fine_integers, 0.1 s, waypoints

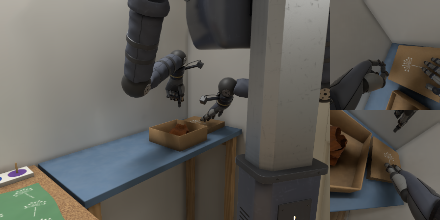R 410 -108 27, -1 -19 -98, 100 9 -3, 30, tips 56 104 75, 27 143 97, 5 154 102, -17 145 97, -39 121 88. L 529 33 119, -21 1 -98, -97 9 21, 0, tips 33 -78 95, 29 -110 122, 5 -40 64, -10 -37 59, -22 -37 55. Base. Camera -552 361 357, 95 -23 -22, -24 -97 -3
40951,-10757,2696,20330,22267,-2290,2979,5605,10372,7457,2700,14331,9692,453,15372,10209,-1734,14455,9705,-3914,12102,8779,52889,3341,11923,20153,-22008,-2335,0,3319,-7818,9454,2889,-10959,12167,533,-3985,6431,-989,-3727,5864,-2199,-3722,5480,0,0,0

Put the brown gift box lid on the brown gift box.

40739,-10867,3254,20332,22265,-2309,2883,5584,10384,7454,2695,14317,9708,490,15289,10219,-1763,14468,9763,-4035,12366,8414,55329,1587,11526,20193,-22046,-2231,0,3318,-7812,9450,2893,-10941,12174,524,-3970,6485,-994,-3732,5858,-2149,-3739,5497,-5,0,4
